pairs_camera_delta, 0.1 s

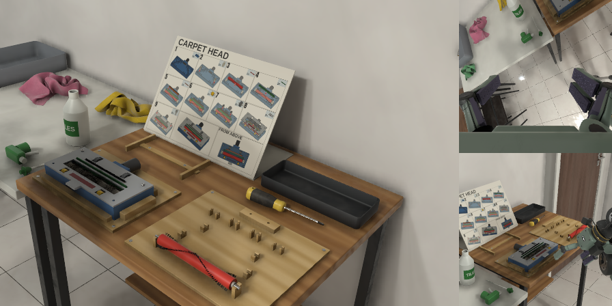R -768 -134 1065, 30 48 83, 39 73 -56, 120. Base. Camera 706, 4 -87 -48

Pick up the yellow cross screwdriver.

position x=+0 y=-1 z=+0 grip=+1
